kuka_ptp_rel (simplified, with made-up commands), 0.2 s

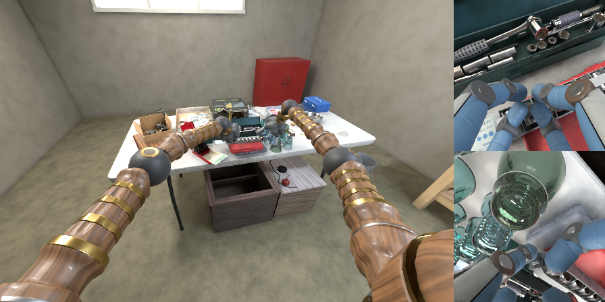R joints 39 77 -65 43 70 -71 -88, 987 -496 77, 43 11 -90, 2 99 13, 14, tips 0 1 178, 34 0 132, 0 34 132, -34 0 132. L joints -12 87 -101 35 -107 36 -12, 1013 -261 109, 67 -36 -65, 8 -84 54, 14, tips 0 18 179, 17 0 179, 1 -16 178, -15 1 178. Torso joints 150. Camera 122 -23 669, 78 -18 -60, -22 -97 0

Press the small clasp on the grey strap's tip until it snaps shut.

R: PTP_REL {A1 0.22, A2 0.19, A3 0.10, A4 0.53, A5 -0.03, A6 -0.41, A7 0.28}
R: GRIP(14.2)
L: PTP_REL {A1 0.31, A2 0.46, A3 -0.01, A4 0.69, A5 -0.08, A6 0.39, A7 0.35}
L: GRIP(31.9)
L: SET_thumb({thumb_x 0.0, thumb_y 5.3, thumb_z -0.6})
L: SET_index({index_x 5.2, index_y 0.0, index_z -0.2})
L: SET_middle({middle_x -0.5, middle_y -6.5, middle_z 0.1})
L: SET_ring({ring_x -6.1, ring_y -0.2, ring_z 0.0})
